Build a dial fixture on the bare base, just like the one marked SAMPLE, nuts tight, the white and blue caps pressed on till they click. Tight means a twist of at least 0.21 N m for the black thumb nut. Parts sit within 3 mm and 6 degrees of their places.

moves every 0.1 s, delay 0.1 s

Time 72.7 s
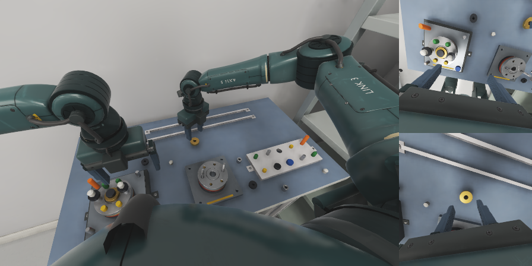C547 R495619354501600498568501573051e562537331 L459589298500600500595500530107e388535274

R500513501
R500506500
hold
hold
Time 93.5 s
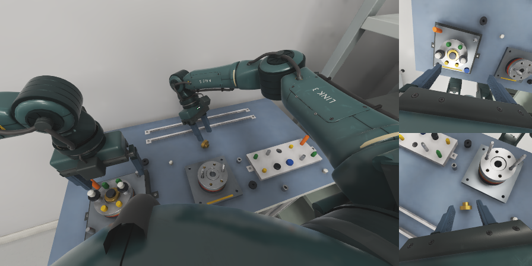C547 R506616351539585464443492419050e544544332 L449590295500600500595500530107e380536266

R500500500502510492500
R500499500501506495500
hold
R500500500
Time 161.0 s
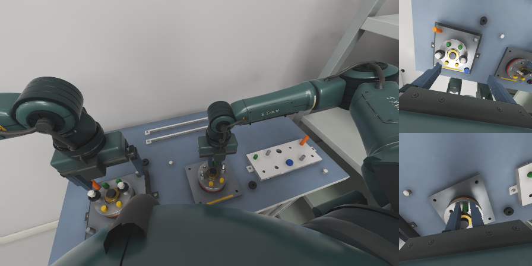C547 R513621322501600499599499513021e585546324 L449590295500600500595500530107e380536266

R500488500
R502476501500500500505
R514472505500498500500
R528478508500496500500
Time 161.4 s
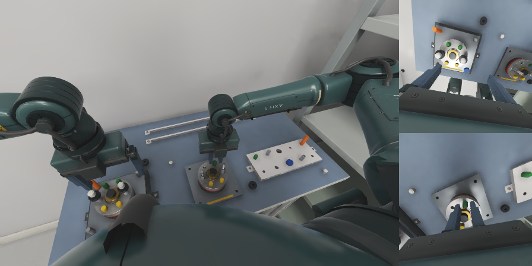C547 R514615323501600500599500513026e586544324 L449590295500600500595500530107e380536266

R539492512500495500500e537492478
R544506514500495500500e538496474
R546514514500495500500
R546515514500494500500
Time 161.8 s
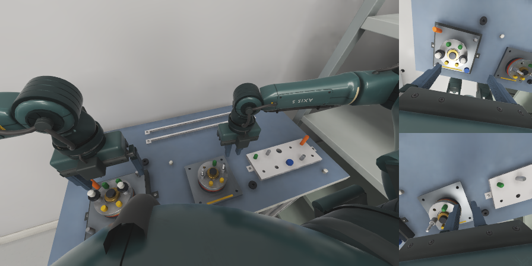C547 R530613328500600500598500520026e600541315 L449590295500600500595500530107e380536266

R545515514500494499500
R541513513500495500500
R532510510500496500500
R523507507
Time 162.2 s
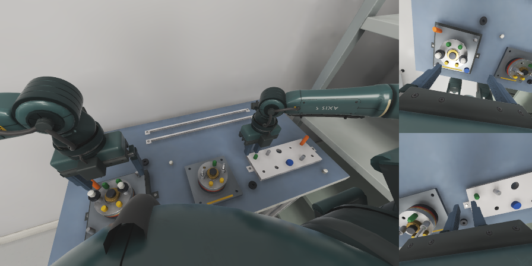C547 R548619333500600499596501528026e612542303 L449590295500600500595500530107e380536266

R515505505500498499500
R510503503
hold
hold
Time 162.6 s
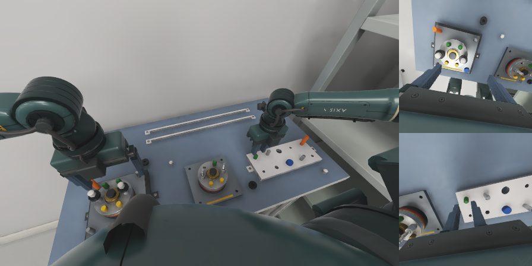C547 R554620335500600499595500530026e615542299 L449590295500600500595500530107e380536266

R500500500
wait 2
R500510500
R500518500
R500519500
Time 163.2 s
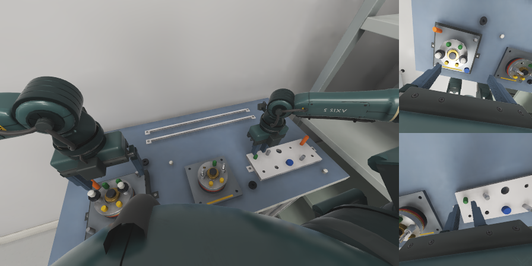C547 R554622335500600499595500530026e615542299 L449590295500600500595500530107e380536266

R500513500
R500511500
R500510500
R500507500
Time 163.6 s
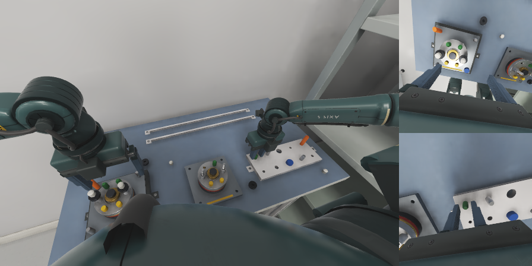C547 R554628335500600499595500530026e614544301 L449590295500600500595500530107e380536266

hold
hold
R500500500500500500474
hold
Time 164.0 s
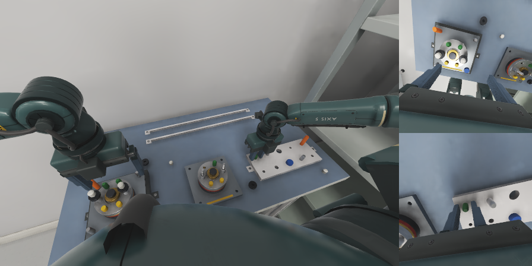C547 R554630335500600499595500530026e614545301 L449590295500600500595500530107e380536266

hold
hold
hold
hold
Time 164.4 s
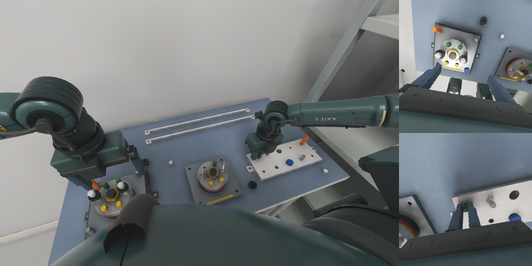C547 R554630335500600499595500530012e614545301 L449590295500600500595500530107e380536266

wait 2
R499487500
R498474500500499500500
R492462498500496500500
R484458495500492500500e499489503
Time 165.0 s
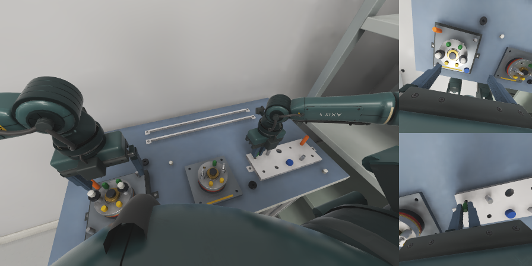C547 R553623335500600499595500531012e614543300 L449590295500600500595500530107e380536266

R475465492500487500500e492490511
R468476490500483500500e485492519
R465486489499482500500
R464491489500482500500
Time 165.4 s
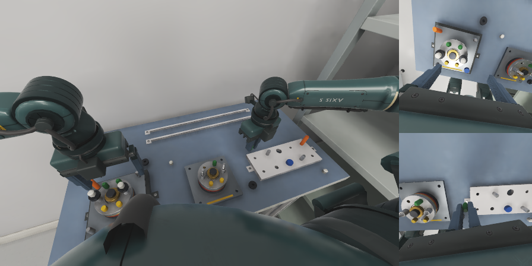C547 R542610331500600500587500550012e612540304 L449590295500600500595500530107e380536266

R464494488500482500500
R464495488500482500500
R464495489499482500500
R464495489500482500500
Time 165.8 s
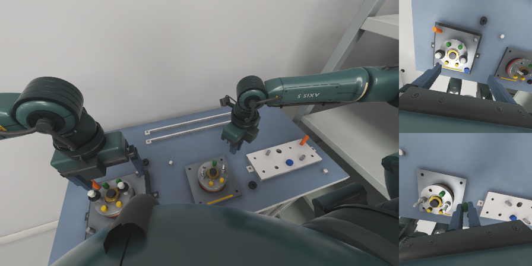C547 R527607327501600499571500571012e601539314 L449590295500600500595500530107e380536266

R465496489500482500500
R465497488500482501500e468496518
R466504489500483501500
R470512491500485500500
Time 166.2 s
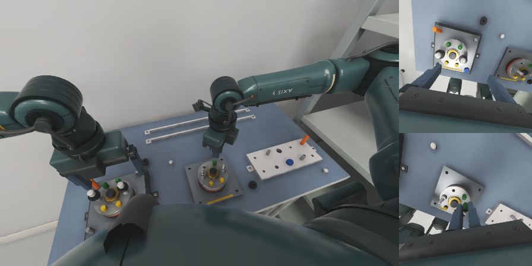C547 R512605322500600500550500587012e588537323 L449589295500600500595500530107e380536266

R478518493500489500500
R489520497500494500500
R496517499
R499511500
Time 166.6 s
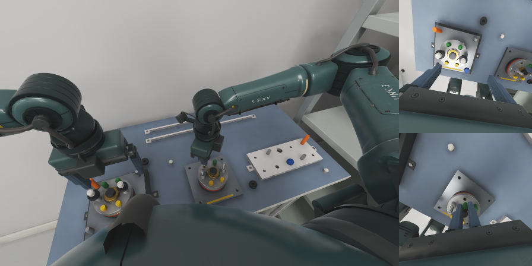C547 R505612320501600499538500593012e577540328 L449589295500600500595500530107e380536266

R500505500
R500502500
hold
hold
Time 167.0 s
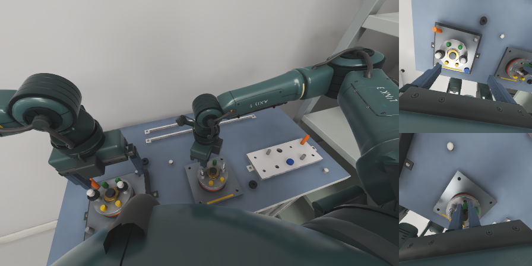C547 R504614320501600499538500593012e577541328 L449589295500600500595500530107e380536266

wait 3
R500503499
R499506499
R499509500
R499509500
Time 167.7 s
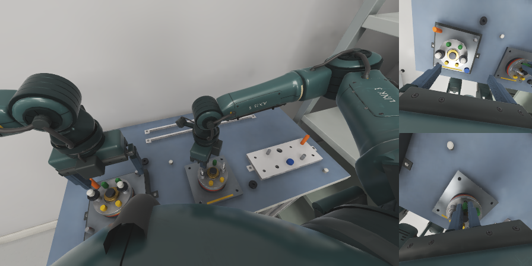C547 R504616320501600499538500592012e576542328 L449589295500600500595500530107e380536266

R500509500
R500508500500500501500
R500506500
hold
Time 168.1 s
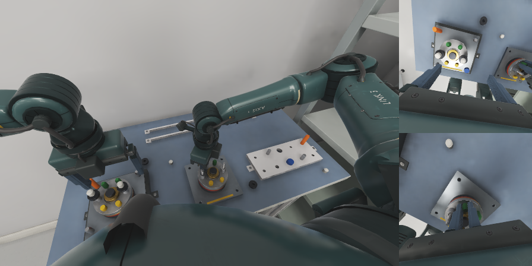C547 R504619320500600499538501592012e576544328 L449589295500600500595500530107e380536266

hold
R500501500500500500515
R500501500500500500509
hold
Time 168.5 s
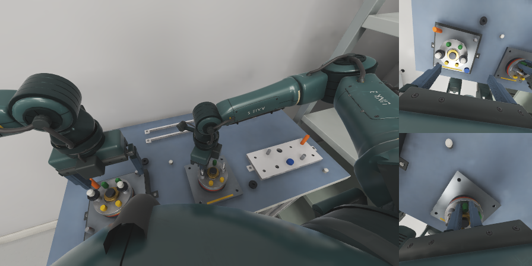C547 R504620320500600499538500592021e576544328 L449589295500600500595500530107e380536266

hold
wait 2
R500487500
R501473500
R507462501500503500500
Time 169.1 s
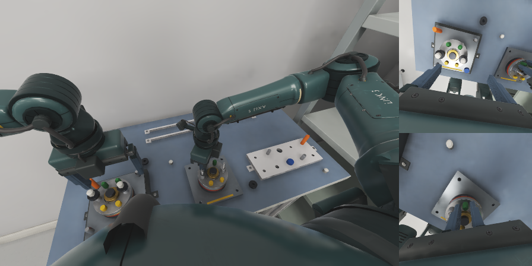C547 R504616320500600499538500592021e576544328 L449589295500600500595500530107e380536266

R516459502500507500515
R528469504500512500500e529481487
R537484505500516500500
R542499505499518499500
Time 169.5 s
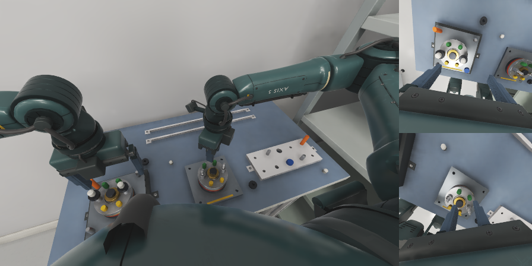C547 R512604321500600500549500587036e585537325 L449590295500600500595500530107e381537266

R542509504499519499500
R542512505500519500500
R542513505500518500500
R542513505500518500500
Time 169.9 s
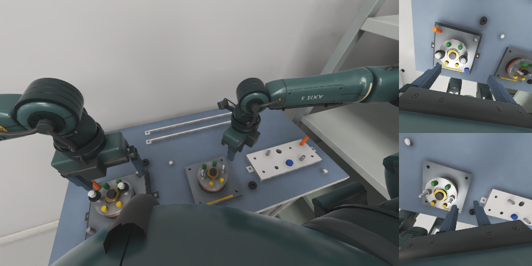C547 R530607323500600499571501570036e602538314 L449590295500600500595500530107e380537266

R542513505500518499500
R542512506500518499500
R542513505500518500500
R542513505500518500500
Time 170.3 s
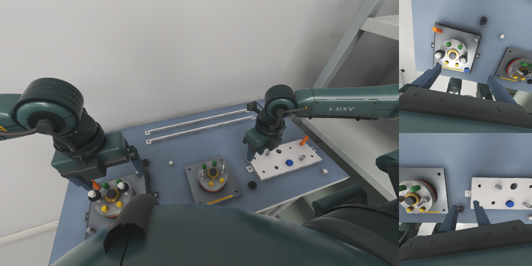C547 R547612325500600499587500550036e615541300 L449590295500600500595500530107e380537266

R542513505500519500500
R542513506500519499500
R542513506500518499500
R542512505500518500500
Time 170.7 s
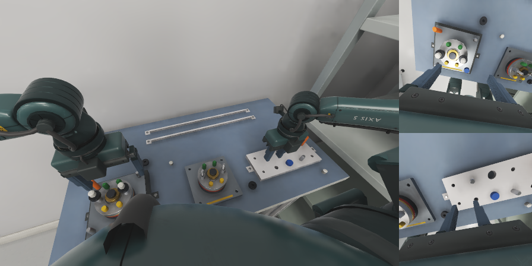C547 R565618327500600499597500525036e623541286 L449590295500600500595500530107e380537266

R540512504500517500500e508501474
R532510504501514500500e505502481
R524507504501511500500e503501487
R517504503500508500500e502500492
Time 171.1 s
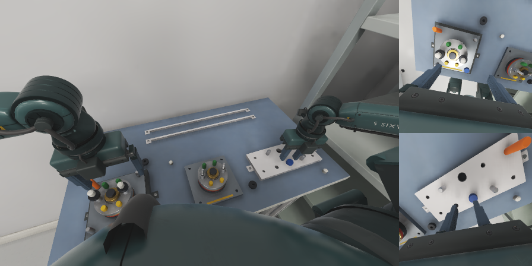C547 R580622328500600499600500502036e626540276 L449590295500600500595500530107e380536266

R511503501500505499500
R505502500
hold
hold
